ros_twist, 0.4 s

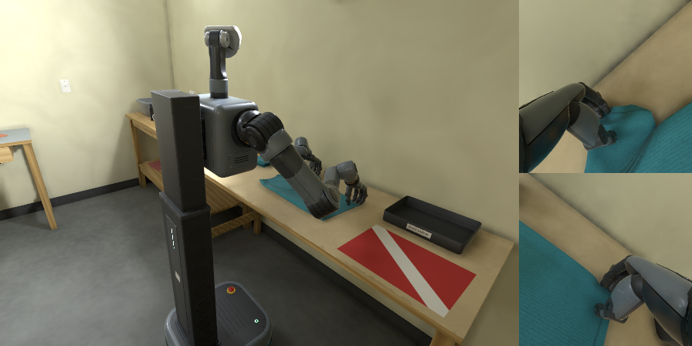R 631 -224 817, 0 1 -100, 100 -4 0, 33, tips 16 22 123, 26 71 125, 6 71 125, -15 71 121. L 720 104 818, 1 0 -100, -100 4 -1, 33, tips 16 -21 124, 26 -72 125, 6 -71 125, -15 -71 121. Base. Camera -430 -855 1448, 56 73 -40, 80 -61 2

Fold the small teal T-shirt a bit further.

right_twist: {linear: {x: -0.012, y: -0.001, z: 0.000}, angular: {x: 0.00, y: 0.00, z: 0.00}}
right_gripper: {position: 0.019}
right_thumb: {thumb_x: -0.001, thumb_y: 0.008, thumb_z: 0.000}
right_index: {index_x: -0.004, index_y: -0.016, index_z: 0.000}
right_middle: {middle_x: 0.000, middle_y: -0.013, middle_z: 0.000}
right_ring: {ring_x: 0.001, ring_y: -0.014, ring_z: 0.000}
left_twist: {linear: {x: -0.011, y: 0.000, z: 0.001}, angular: {x: 0.00, y: 0.00, z: 0.00}}
left_gripper: {position: 0.018}
left_thumb: {thumb_x: 0.001, thumb_y: -0.013, thumb_z: 0.000}
left_index: {index_x: -0.004, index_y: 0.017, index_z: 0.001}
left_middle: {middle_x: 0.000, middle_y: 0.013, middle_z: 0.000}
left_ring: {ring_x: 0.001, ring_y: 0.007, ring_z: 0.000}
cmd_vel: {linear: {x: 0.000, y: 0.000}, angular: {z: 0.000}}
